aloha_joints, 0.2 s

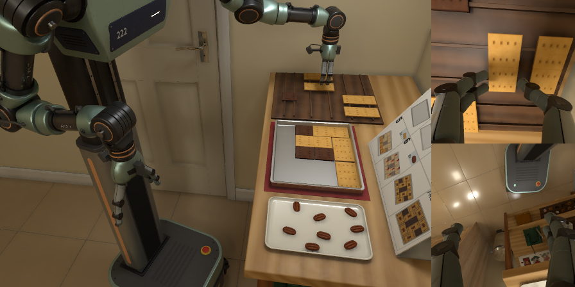R joints -40 2 141 1 -101 -89, 203 -240 98, 0 0 -100, 0 100 0, 126, tips 0 -75 146, 12 74 147, -12 74 147. L joints 33 40 39 33 -80 -105, 487 613 62, 0 0 -100, -27 96 0, 46, tips 0 32 146, 12 -31 146, -12 -31 146. Torso joints 916. Base. Camera 673 -659 728, -38 68 -62, 90 44 -6
[0.571, 0.694, 0.679, 0.576, -1.403, -1.828, 0.36, 0.000, 0.032, 0.146, 0.012, -0.031, 0.146, -0.012, -0.031, 0.146, -0.703, 0.029, 2.467, 0.021, -1.763, -1.548, 1.00, 0.000, -0.075, 0.146, 0.012, 0.074, 0.147, -0.012, 0.074, 0.147, 0.916, 0.000, 0.000, 0.000]

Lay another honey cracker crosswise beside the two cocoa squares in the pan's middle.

[0.566, 0.693, 0.691, 0.578, -1.408, -1.822, 0.37, 0.000, 0.032, 0.146, 0.012, -0.031, 0.146, -0.012, -0.031, 0.146, -0.703, 0.029, 2.467, 0.021, -1.762, -1.548, 1.00, 0.000, -0.075, 0.146, 0.012, 0.074, 0.147, -0.012, 0.074, 0.147, 0.916, 0.000, 0.000, 0.000]
